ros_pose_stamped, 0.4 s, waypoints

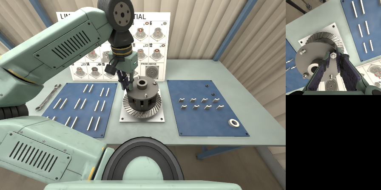R 535 65 165, 0 0 -100, 42 91 0, 16. Base. Head 0 50. Camera 233 0 459, 64 0 -77, 0 -100 0
pose: {position: {x: 0.5348, y: 0.0653, z: 0.1654}, orientation: {x: -0.217, y: -0.976, z: 0.000, w: 0.000}}
gripper: {position: 0.0164}
base: {forward: 0.0000, left: 0.0000, turn_left: 0.000}
head: {pan: 0.001, tilt: 0.873}

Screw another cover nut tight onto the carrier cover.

pose: {position: {x: 0.5348, y: 0.0653, z: 0.1664}, orientation: {x: -0.319, y: -0.948, z: 0.000, w: 0.000}}
gripper: {position: 0.0266}
